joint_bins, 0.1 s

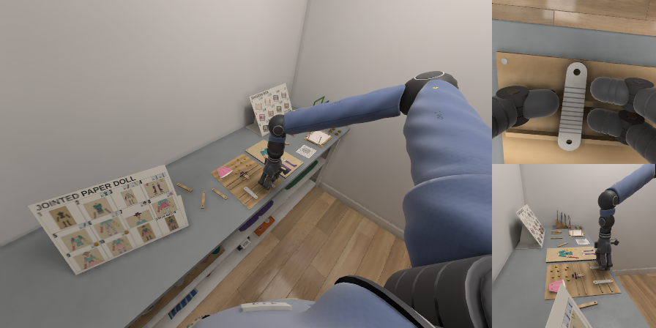R joints 97 47 -118 112 -67 -4 31, 675 -286 14, 0 0 -100, -53 85 0, 25, tips 0 -24 159, 15 23 160, -15 23 160. Torso joints 708. Base. Camera 137 -25 724, 70 -16 -69, -22 -97 0

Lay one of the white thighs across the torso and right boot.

128 128 128 128 128 128 128 41 128 128 128 128 128 128 128 128 128 128 128 128 128
